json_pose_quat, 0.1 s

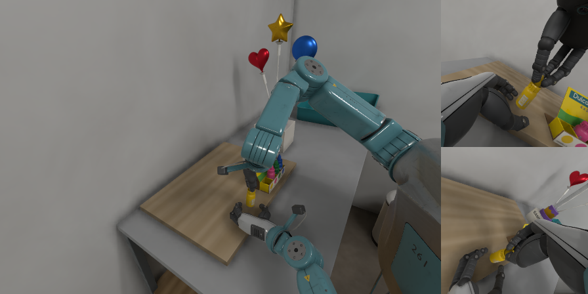R 485 -271 127, -4 -2 -100, -8 -100 2, 2, tips 15 38 124, 24 55 125, 6 53 126. L 489 -265 46, -13 -94 -33, -99 14 0, 52, tips 15 -14 124, 21 -80 126, 4 -80 125. Base. Camera 575 215 555, -2 -86 -51, -100 6 -7
{"right": {"position": [0.485, -0.271, 0.127], "rotation": [0.011, 0.999, -0.043, -0.018], "gripper": 0.002, "thumb": [0.015, 0.038, 0.124], "index": [0.024, 0.055, 0.125], "middle": [0.006, 0.053, 0.126]}, "left": {"position": [0.489, -0.265, 0.046], "rotation": [0.437, 0.534, -0.615, 0.382], "gripper": 0.052, "thumb": [0.015, -0.014, 0.124], "index": [0.021, -0.080, 0.126], "middle": [0.004, -0.080, 0.125]}, "base": [0.000, 0.000, 0.000]}

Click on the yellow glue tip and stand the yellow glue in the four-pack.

{"right": {"position": [0.469, -0.291, 0.144], "rotation": [0.007, 1.000, 0.010, -0.025], "gripper": 0.000, "thumb": [0.017, 0.043, 0.122], "index": [0.022, 0.050, 0.123], "middle": [0.006, 0.052, 0.124]}, "left": {"position": [0.490, -0.265, 0.046], "thumb": [0.015, -0.013, 0.124], "index": [0.021, -0.080, 0.125], "middle": [0.004, -0.081, 0.125]}}
